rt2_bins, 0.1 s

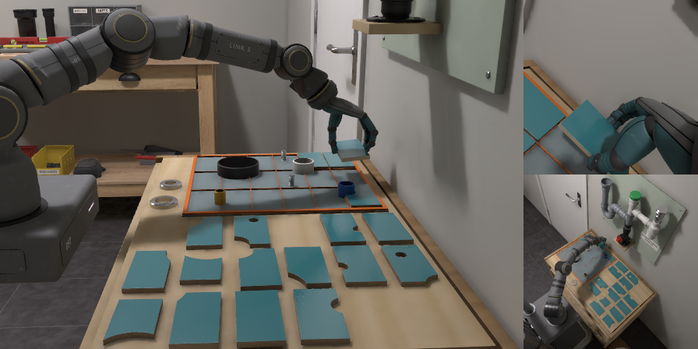R 678 257 89, 11 4 -99, 99 -1 11, 51, tips 12 6 105, 18 69 105, 3 70 105. Base. Camera 432 -877 406, 5 95 -31, 100 -6 0

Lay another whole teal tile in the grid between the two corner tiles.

0 128 128 124 128 128 128 141 128 128 128 128 128 128 128 128 128 128 128 128
